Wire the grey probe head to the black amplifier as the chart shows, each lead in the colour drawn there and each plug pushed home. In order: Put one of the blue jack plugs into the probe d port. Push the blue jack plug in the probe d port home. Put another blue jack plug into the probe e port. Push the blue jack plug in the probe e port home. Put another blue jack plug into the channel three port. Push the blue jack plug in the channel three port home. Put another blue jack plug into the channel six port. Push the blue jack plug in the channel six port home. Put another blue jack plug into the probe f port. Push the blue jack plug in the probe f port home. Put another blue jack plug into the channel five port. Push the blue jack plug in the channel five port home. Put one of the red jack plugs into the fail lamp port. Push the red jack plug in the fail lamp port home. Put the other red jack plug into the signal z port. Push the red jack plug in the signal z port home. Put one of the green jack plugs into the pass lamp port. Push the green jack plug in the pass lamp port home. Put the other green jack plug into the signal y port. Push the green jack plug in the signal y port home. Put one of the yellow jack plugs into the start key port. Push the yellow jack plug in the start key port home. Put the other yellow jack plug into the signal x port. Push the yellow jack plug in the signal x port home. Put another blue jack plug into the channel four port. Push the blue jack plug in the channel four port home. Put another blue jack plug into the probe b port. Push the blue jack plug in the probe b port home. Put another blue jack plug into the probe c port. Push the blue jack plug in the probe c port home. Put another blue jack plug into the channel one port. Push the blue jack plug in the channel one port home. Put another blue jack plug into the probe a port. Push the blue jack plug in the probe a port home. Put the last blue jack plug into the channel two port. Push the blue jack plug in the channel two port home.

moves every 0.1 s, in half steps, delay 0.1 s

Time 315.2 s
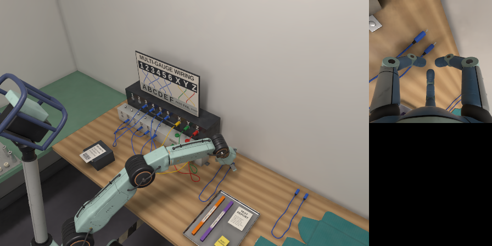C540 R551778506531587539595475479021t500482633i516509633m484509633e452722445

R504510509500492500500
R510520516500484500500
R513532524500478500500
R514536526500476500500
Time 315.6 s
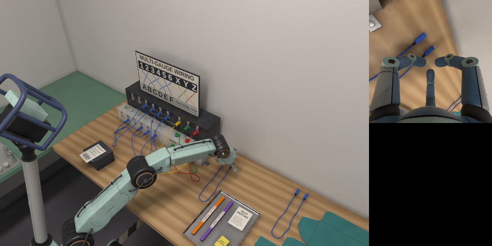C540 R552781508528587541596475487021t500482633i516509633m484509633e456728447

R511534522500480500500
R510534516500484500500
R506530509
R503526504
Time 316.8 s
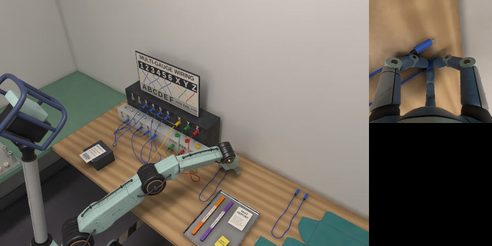C540 R554793513522587545597475501013t500486632i512507631m487507632e461738448

R500506500t500505497i495497498m507496496
Rm507495495
R500506500500500500500t500506496m508494494
Rt500507496i497498500m509494494
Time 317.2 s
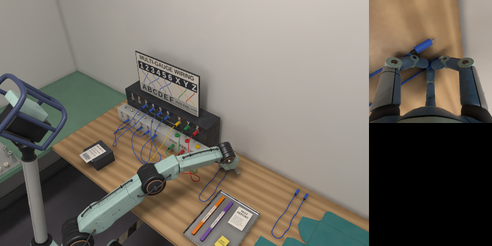C540 R554793513522587545597475501010t500486632i509505629m488508632e461738448

Rt500507495i497498500m510493493
R500502500t500508495
R500490500t500509494i497498500m511491491
R500476500t500508494i498498501m510491491
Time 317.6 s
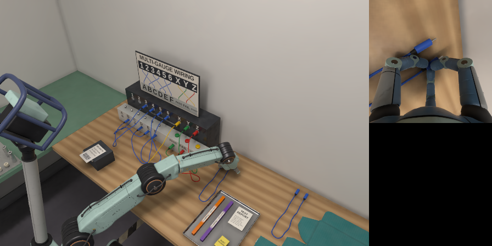C540 R554793513522587545597475501008t500486633i507504628m488508633e461738448

R500468498t500507495i500500502m508491493
R496464493502502500500
R490456484505502497500m507491492
R483446475509502494500m507490492
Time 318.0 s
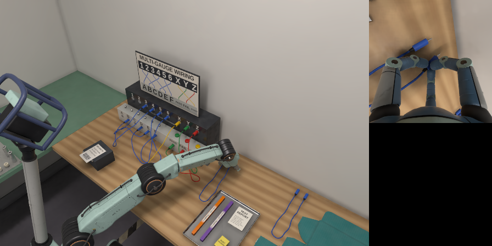C540 R554786512522586546597475500008t500486633i507504630m489508633e459733447

R476430464511504494500
R471418457513506493500
R468412454515506493500t500508494i501501502
R468410454515506493500m507489491
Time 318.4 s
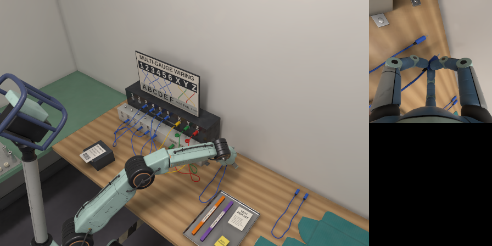C540 R548770504529580553595470494008t500486633i507504630m489508633e447713440

R470410453515506493500
R470412455515506493500i501501502
R468412456512504491500
R468410454512504491500
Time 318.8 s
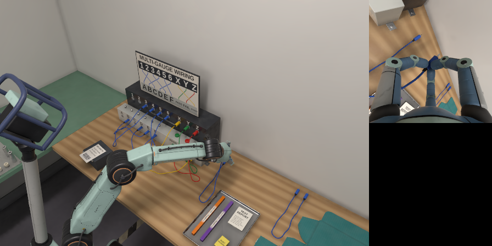C540 R542750494536571560593465486009t500486633i508505631m488508633e433700433

R470412453515506493500
R470412455515506493500
R470412455514506491500
R470412455512506491500
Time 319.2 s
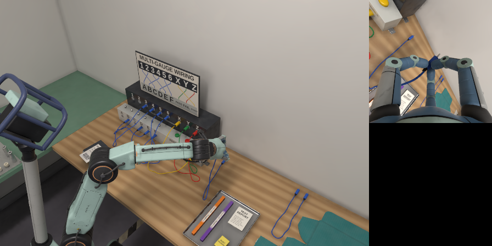C540 R536730484543562566589461478009t500486633i508505631m488508633e421693428

R469410457512506489500
R471408459514504489500t500509493i500499501m508489491
R471408461514504491500t500508493
R474408463514504491500t500509493
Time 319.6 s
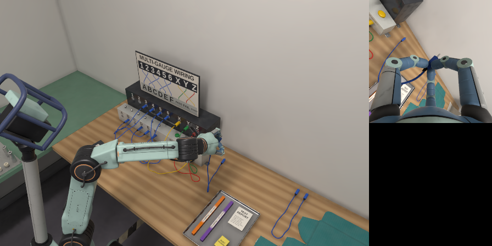C540 R529710475550551570585457470009t500486633i509505631m488508633e410689426

R473408469514504489500t500510492i499499500m509488489
R476406472514504489500i498498499m510487488
R476404474514504489500t500509493i499499500m509488489
R479402476514502489500t500508494i500500501m508489491
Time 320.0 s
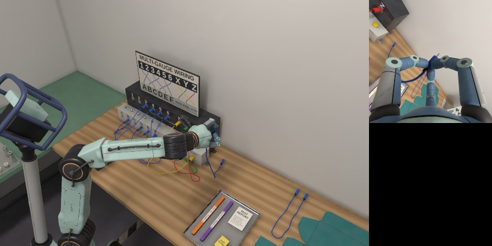C540 R524689468556539573581454463009t500486632i509505631m488508633e404688426

R480400482514502489500t500509493i499499500m509488490
R480400484514502489500t500510492i498498499m510487488
R481398488514500487500i497498499m511487488
R484400491516500487500
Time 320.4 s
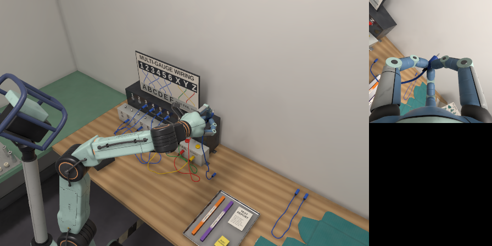C540 R519666464560527575576452456009t500486633i509505631m488508633e404687426

R484398493516500488500
R485398495516500488500
R487400497516500488500
R489404496514500489500
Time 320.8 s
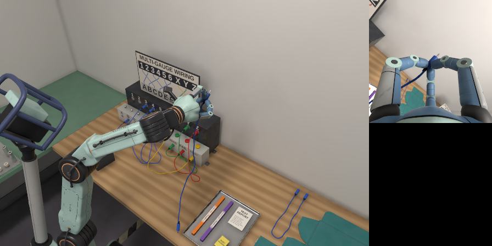C540 R516644462562514577572451451009t500486633i509505631m488507633e410688423

R491420496512500489500i498499500m510487489
R493440497511500492500
R498468498
Rt499509492i500499500m509488490
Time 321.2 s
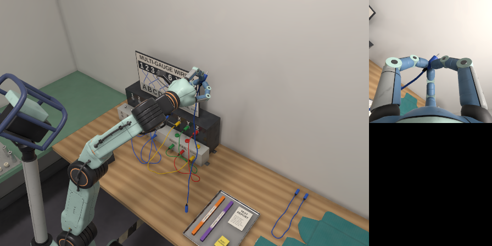C540 R514628462563504578569450447009t500486633i509505632m488507633e417690419

Rt500508493i501500500m508490491
R500498502502500498500t500508494
Ri501500501
Rt500509494
